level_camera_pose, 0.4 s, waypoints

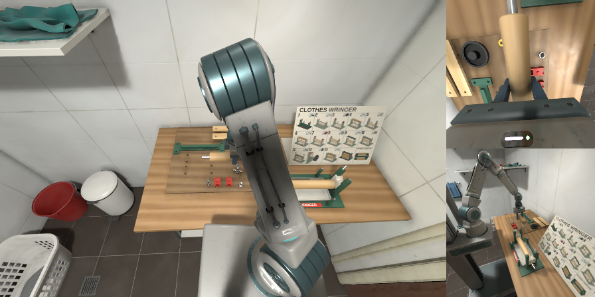R 49 648 461, 0 100 1, 2 1 -100, 41. Base. Camera 1567, 0 78 62, 100 0 0
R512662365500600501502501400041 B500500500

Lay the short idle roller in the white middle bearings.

R546645362500600501502501400031
